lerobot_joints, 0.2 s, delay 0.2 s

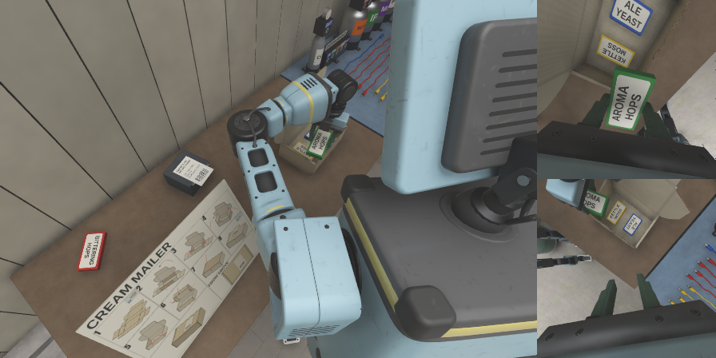R joints 121 25 -84 65 102 -96 -53, 598 -152 332, 1 19 -98, 99 11 3, 36. L joints 102 17 -84 81 87 -99 36, 506 69 166, -12 6 -99, -48 -88 1, 57. Torso joints 460. Base. Camera -49 345 858, 51 -11 -86, -8 -99 7
{"right_j1.pos": 120.7, "right_j2.pos": 24.9, "right_j3.pos": -83.8, "right_j4.pos": 65.4, "right_j5.pos": 102.2, "right_j6.pos": -96.2, "right_j7.pos": -53.5, "right_grip.pos": 33, "left_j1.pos": 102.4, "left_j2.pos": 16.9, "left_j3.pos": -83.5, "left_j4.pos": 81.5, "left_j5.pos": 87.2, "left_j6.pos": -99.0, "left_j7.pos": 36.0, "left_grip.pos": 52, "t1.pos": 459.7, "forward.pos": 0.0, "left.pos": 0.0, "turn_left.pos": 0.0}

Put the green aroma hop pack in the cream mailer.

{"right_j1.pos": 120.9, "right_j2.pos": 25.0, "right_j3.pos": -83.7, "right_j4.pos": 65.6, "right_j5.pos": 102.3, "right_j6.pos": -96.3, "right_j7.pos": -53.3, "right_grip.pos": 33, "left_j1.pos": 102.5, "left_j2.pos": 4.2, "left_j3.pos": -87.3, "left_j4.pos": 53.8, "left_j5.pos": 83.6, "left_j6.pos": -93.8, "left_j7.pos": 8.1, "left_grip.pos": 49, "t1.pos": 458.8, "forward.pos": 0.0, "left.pos": 0.1, "turn_left.pos": 0.0}
